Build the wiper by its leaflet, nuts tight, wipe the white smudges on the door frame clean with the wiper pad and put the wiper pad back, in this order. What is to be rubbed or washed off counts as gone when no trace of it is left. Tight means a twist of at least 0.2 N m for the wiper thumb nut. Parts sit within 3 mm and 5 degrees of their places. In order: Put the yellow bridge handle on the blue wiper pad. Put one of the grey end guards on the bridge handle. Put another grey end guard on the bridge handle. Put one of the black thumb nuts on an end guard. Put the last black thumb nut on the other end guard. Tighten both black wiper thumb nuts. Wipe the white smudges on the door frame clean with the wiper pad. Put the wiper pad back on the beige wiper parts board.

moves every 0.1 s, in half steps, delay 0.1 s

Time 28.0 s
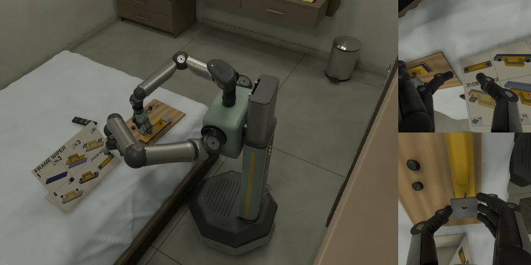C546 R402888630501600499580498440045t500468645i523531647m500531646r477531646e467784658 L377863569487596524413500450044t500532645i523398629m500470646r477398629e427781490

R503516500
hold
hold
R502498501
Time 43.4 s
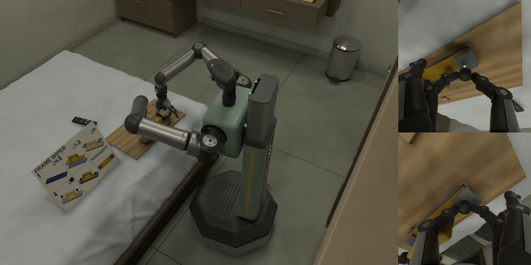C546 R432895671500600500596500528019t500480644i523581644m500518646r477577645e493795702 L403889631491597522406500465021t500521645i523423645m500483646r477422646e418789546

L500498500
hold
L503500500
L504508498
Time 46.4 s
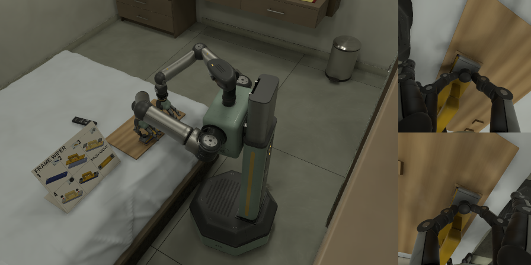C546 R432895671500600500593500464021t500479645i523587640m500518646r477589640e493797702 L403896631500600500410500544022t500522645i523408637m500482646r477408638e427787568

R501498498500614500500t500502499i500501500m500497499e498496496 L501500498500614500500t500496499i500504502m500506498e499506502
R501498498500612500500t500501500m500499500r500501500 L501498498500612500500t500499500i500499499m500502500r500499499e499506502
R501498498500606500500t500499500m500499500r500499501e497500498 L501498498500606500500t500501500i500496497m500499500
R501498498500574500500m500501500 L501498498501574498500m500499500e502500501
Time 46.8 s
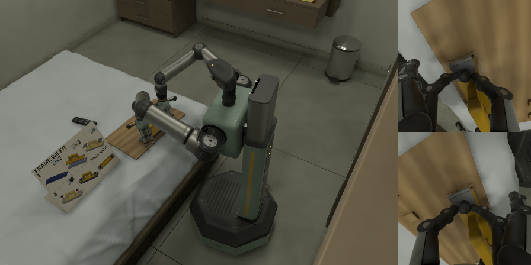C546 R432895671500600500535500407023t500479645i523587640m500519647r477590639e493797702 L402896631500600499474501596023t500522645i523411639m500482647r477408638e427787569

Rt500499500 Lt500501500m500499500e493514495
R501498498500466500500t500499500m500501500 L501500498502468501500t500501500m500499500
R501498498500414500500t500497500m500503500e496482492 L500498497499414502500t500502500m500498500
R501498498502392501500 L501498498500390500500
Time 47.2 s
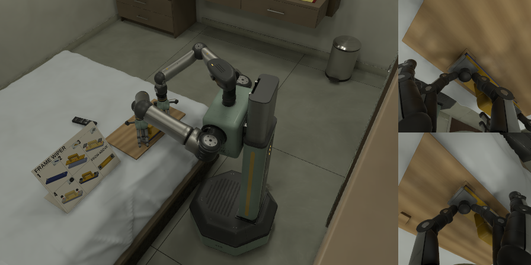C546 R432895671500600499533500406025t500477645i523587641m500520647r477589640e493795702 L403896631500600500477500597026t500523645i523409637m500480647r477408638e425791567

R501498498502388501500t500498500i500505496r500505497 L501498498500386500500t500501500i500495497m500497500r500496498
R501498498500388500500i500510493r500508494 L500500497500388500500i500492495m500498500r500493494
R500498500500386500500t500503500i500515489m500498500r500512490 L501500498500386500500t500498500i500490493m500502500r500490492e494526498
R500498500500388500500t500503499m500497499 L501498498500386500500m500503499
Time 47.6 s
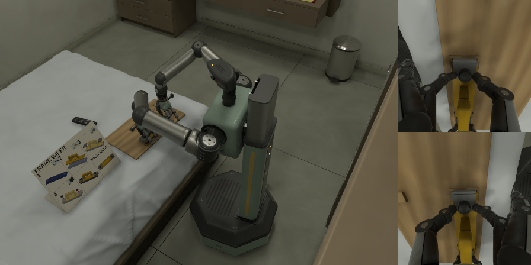C546 R432895671499600500596501473029t500475645i523596634m500523647r477595636e492790700 L402896631500600500407500536029t500524645i523401632m500478647r477404635e422797565

R503498500501396498500t500507498i500504497m500491497r500506495 L501496498500394500500t500494498i500499499m500509497r500495496
R501496498500428500500t500503500i500502498m500498500r500506495 L502498497500426500500t500497500i500499499m500502500r500497497
R501498498500470500500t500505499m500494499r500504496 Lt500497499m500505499r500499499
R503498500500532500500t500508497i500497502m500487496r500500499 L501498498500534500500t500493498i500502502m500512496r500502502
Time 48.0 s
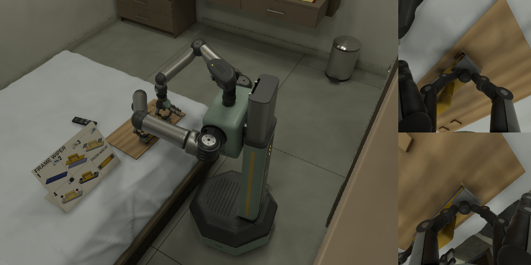C546 R432895671499600500597501525023t500479645i523601630m500520646r477600632e492788699 L403896631500600500401500483024t500522645i523399630m500481646r477399630e421801563

R501498498500586500500t500511496i500494505m500483493r500494504 L501498498500588500500t500489496i500506505m500518493r500506505
R501498498500610500500t500508497i500494505m500488495r500494505e500522507 L501498498500610500500t500491497m500515495e511470515
R501498498502612501500i500494505m500489497r500494505 L503498500500614500500i500506505m500513495r500506505
R501496498502612501500t500507498i500494505m500491497r500493505 L503498500500614500500t500492498i500506505m500512496r500506505
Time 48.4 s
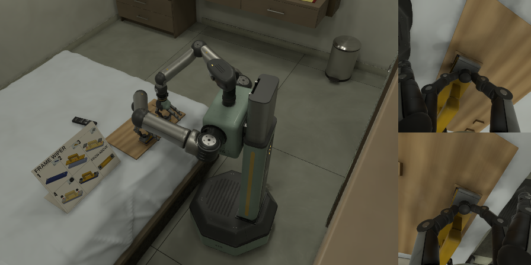C546 R432895671500600500593500464020t500480644i523596634m500518646r477596634e492792701 L402896631500600500410500544021t500521644i523403634m500483646r477403634e423795565

R500498497499614502500t500505499i500496503m500493498r500496503 L501498498500614500500t500494498i500504503m500508497r500504503
R500498497499612502500t500502500i500500499m500497499r500501499e499520504 L501498498502614501500t500498499i500500499m500503499r500500499
R500496497500604500500t500499500i500504497m500500499r500505497 L503498500503606500500t500501500i500496497m500499500r500496497
R500498497500574500500i500505496r500504497 L504498498501574498500
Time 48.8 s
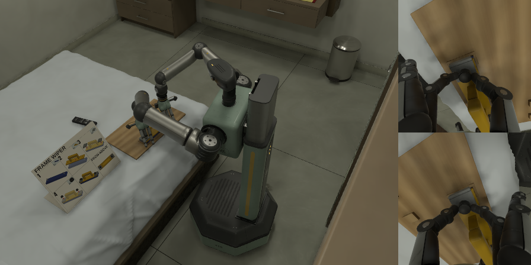C546 R432895671499600500536500407022t500479645i523591639m500519646r477592637e493797702 L402896631500600500475500597022t500521644i523407637m500482646r477407637e426789567

Rm500501500 Lt500501500e499508504
R501498498500466500500t500499499i500503497 L501498498500466500500t500501500m500499500
R501498498501414498500i500502499m500501500 L500498497500412500500t500501500
R501498498501392498500e494480491 L500498497499390502500
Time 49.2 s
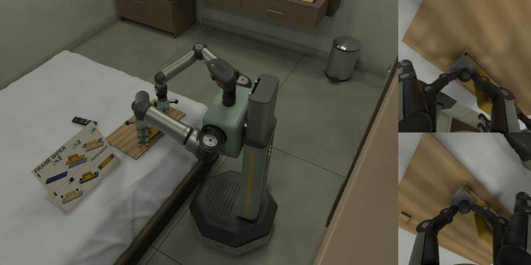C546 R432895671500600500533500406025t500478645i523596635m500520646r477595635e493796702 L403896631500600500477500597025t500523645i523403634m500480646r477403634e425792566

R501498498500388500500t500499500i500501499m500501500r500502499 L500498497499386502500i500499499m500499500r500499499
R503498500500386500500i500502498m500501500r500503498 L501498498500386500500i500497497m500498500r500497497
R503498500500388500500t500500501i500506495m500500501r500506495e494476488 L501500498500386500500t500499500i500494495r500494495e495526497
R501498498500388500500t500499500 L500500497500386500500m500502500r500494495
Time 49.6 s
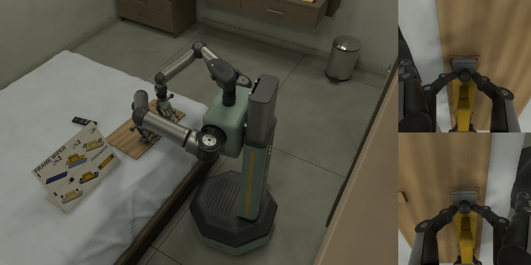C546 R432895671500600500593500462026t500477644i523598633m500521646r477598633e492791700 L403896631500600500411500546027t500523645i523404635m500479646r477403634e422798564

R501496498500394500500t500504499i500502498m500493498r500503497 L501498498500394500500t500494498i500496497m500510497r500496497e497518500
R501498498500426500500t500501500i500501499m500499500r500504496 L501498498500426500500t500498500i500497497m500502500r500497497e503502507
Rm500498499 Lm500503499
R501498498500534500500t500504499i500499501m500492498r500503498 L501498498500534500500t500494498i500501501m500509497r500501501
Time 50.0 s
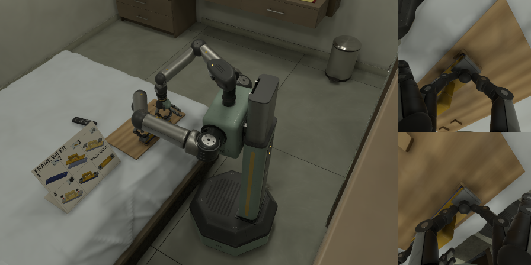C546 R432895671500600500597500526024t500478644i523602630m500520646r477598633e492788699 L403896631500600500401500483024t500522644i523399630m500480646r477399630e422799564

R501498498500586500500t500509497i500494505m500484494r500499501 L501498498500588500500t500489496i500506505m500517493r500506505
R501498498502608501500t500511496m500482493r500496503e501520508 L501498498500610500500m500517494
R501498498502612501500t500511496i500494505r500493506 L503498500500612500500t500489496i500506505r500506505
R500498497500614500500t500511497i500494505m500485495r500493505 L502498497502614501500i500506505r500506505
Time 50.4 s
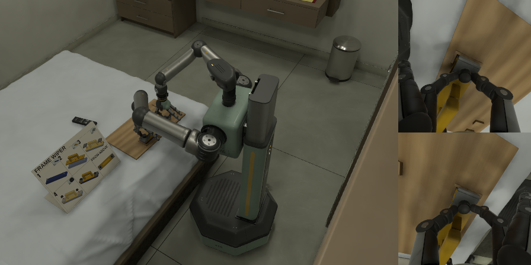C546 R432895671500600500594500465020t500479644i523597634m500517646r477597634e492792701 L403896631500600499410500544021t500521644i523403634m500482645r477403634e424794566

R500496497499614502500t500508498i500496503m500489496r500496503 L502496497502614501500t500492497i500504503m500512496r500504503
R501496498502612501500t500502499i500500499m500496499r500501499e499518504 L501496498500614500500t500497499i500500499m500504499r500500499
R501498498500606500500t500499500i500504497m500500499r500504497 L503498500500608500500t500501500i500497497m500499500r500497497
R500498497500574500500t500499500i500502498m500500499 L502498497500576500500i500496497e505494506
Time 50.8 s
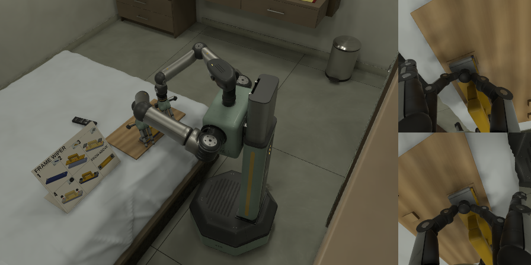C546 R432895671500600500536500407022t500478644i523592638m500518646r477593637e493797702 L402896631500600499474501596022t500521644i523407637m500482646r477407637e427788568

R501498498500538500500t500499500m500501500r500503498 L501498498501538498500t500501500r500497498
R501498498500514500500t500499500i500503498 L500498497501512498500m500500499e496512499
hold
hold
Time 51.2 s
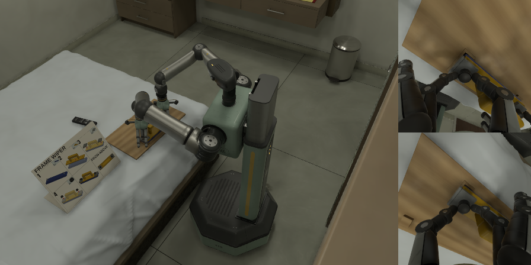C546 R432895671500600500510500400025t500477644i523595635m500520646r477597634e493798703 L403896631500600500500500600025t500523644i523404634m500480646r477403634e426789568

hold
R503500500500452500500t500500499 L501498498500454500500m500501500
R503502500500406500500 L501496498499406502500
R501500498500390500500e492476487 L501496498499388502500
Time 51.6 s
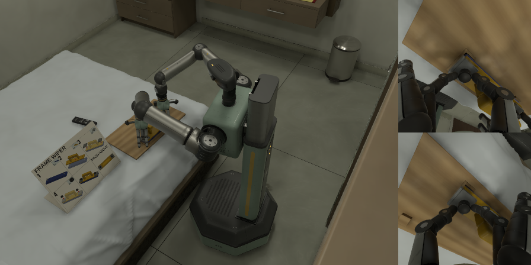C546 R432895671500600499533500406025t500477644i523597634m500520646r477597634e493797702 L403896631500600500477500597025t500523644i523404635m500480645r477403634e425791567

R501498498502388501500t500501500 L500498497500386500500
R501496498502388501500i500501499m500501500r500501499 L501498498500388500500
R501498498500388500500t500499501i500505495r500506495 L501498498500386500500t500500501i500494495m500498501r500494495
R500498497500388500500t500502501 L501498498500386500500m500501500
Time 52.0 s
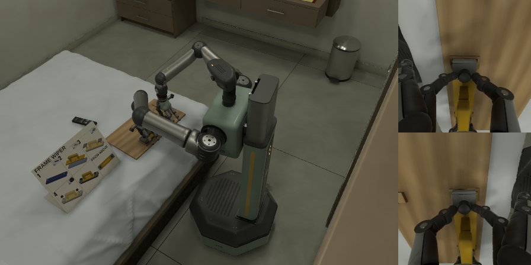C546 R432896671499600500592500462025t500477644i523597634m500520646r477596635e492792700 L403896631500600500412500547025t500523644i523404634m500480646r477403634e422798564

R501498498501394498500t500501500i500504497m500496499e491476484 L501500498500392500500t500495499i500498498m500508498r500498498e498512503
R501498498500426500500t500506499i500498502m500488497r500500499 L501500498500426500500t500490497i500503502m500516495r500505504
Rt500510497i500494505m500481494r500495504 Lt500489496i500506505m500518494r500506505
R501498498500532500500m500482493r500492506 L501498498500532500500t500488496i500506505m500517494r500506505
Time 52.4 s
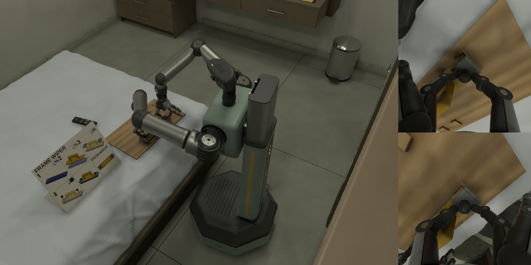C546 R432896671500600500597501525022t500478644i523601631m500518646r477600632e492788699 L403896631500600500401500484021t500521644i523402633m500482645r477402633e422800564

R500498500500584500500t500511497i500494505m500483494r500493505 L501496498500586500500t500489497i500506505m500515495r500506505
R500498500502610501500t500510497i500493505m500485495r500496503 L501498498500610500500t500490497i500507505m500514496r500507505
R500496500502614501500t500508497m500486495r500499501e500522507 L501498498502614501500t500491497i500506504m500512496r500507504
R501498498500614500500t500507498i500493504m500488496 L501498498502616501500t500493498m500511497r500504503
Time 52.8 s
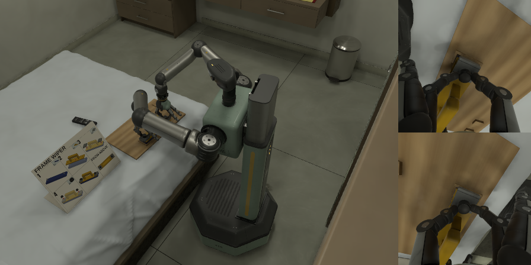C546 R432896671500600500593500464020t500479644i523593637m500517646r477588641e492793701 L402896631500600499410500544020t500520644i523409638m500482646r477409639e423795565

R503498500500612500500t500505498m500491497r500501500 L502498497500614500500t500495499m500508498r500502501
R503498500500614500500t500502499i500501500m500497499r500499500e501520506 L504498498500614500500t500498499i500499499m500503499r500499499
R503498500500606500500t500499500i500504498m500500499 L504498498502606501500t500500499i500497498m500499500r500498499
R503498500500574500500m500501500 L502498497502574501500t500500499
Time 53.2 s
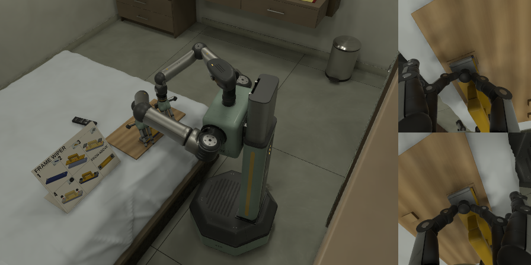C546 R432896671500600499527500404023t500478644i523591639m500519646r477586642e493797702 L402896631500600500483500598023t500521645i523411639m500481646r477411640e426789567

Rt500499500 Lt500501500i500498499m500499500e497510500
R501498498500468500500t500499500i500501499 L501498498500468500500
R501498498500414500500t500498500m500501500r500505497 L501498498500414500500t500502500m500499499
R502498497502390501500e494474488 L498498499500390500500
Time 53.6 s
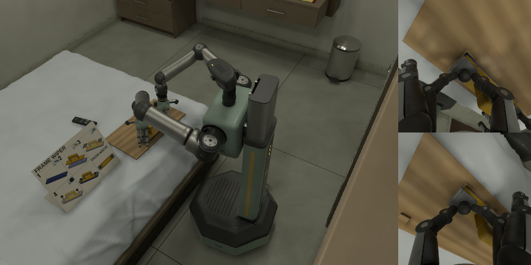C546 R432896671500600499533500406025t500477644i523592638m500520646r477583644e493797703 L403896631500600500477500597025t500522645i523408638m500480646r477409639e424792566

R501498498502388501500t500500499i500501499r500506497 L501500498500386500500t500501500m500499500
R500496497500388500500t500501500i500505496m500502500r500507496 L501498498500388500500e492528497
R501498498501388498500i500510492m500499500r500516488 L501498498500388500500t500499501i500489491m500498501r500488490
R500498500500388500500m500500501 L501498498500386500500t500500501m500500501
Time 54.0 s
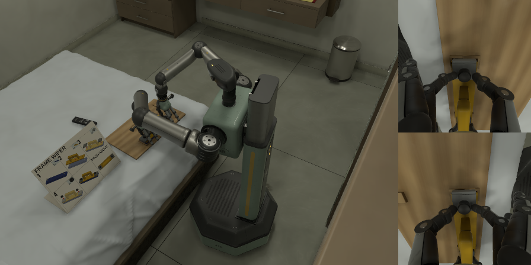C546 R432896671500600500593500462027t500476644i523594636m500521646r477590639e492791700 L403896631500600500412500547028t500524645i523408638m500478646r477409639e422798564

R501498498500394500500t500502500i500505496m500494499r500509492 L501500498500392500500t500496499i500492493m500506498r500491492e499512502
R501498498500426500500t500500501i500503498m500499500r500504496 L501498498500426500500t500491497i500501500m500514496r500498498
Rm500498499 L501496498500470500500t500499500i500498498m500501500r500496496
R501498498500534500500t500504499i500498501m500492497r500499501 L500498497500534500500t500495499i500499500m500505499r500496497
